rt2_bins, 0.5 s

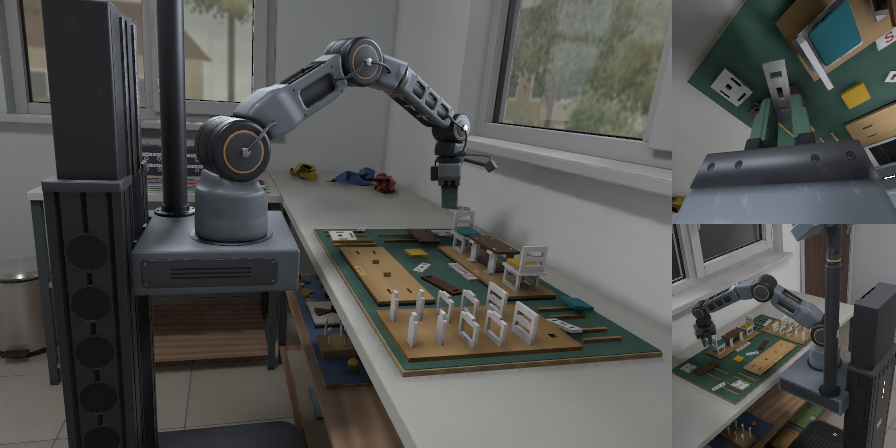R 615 196 130, 10 -5 -99, -48 -88 0, 20. Base. Camera 49 -905 372, 23 94 -26, 97 -22 6

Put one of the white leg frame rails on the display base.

0 53 83 149 128 130 176 255 128 128 128
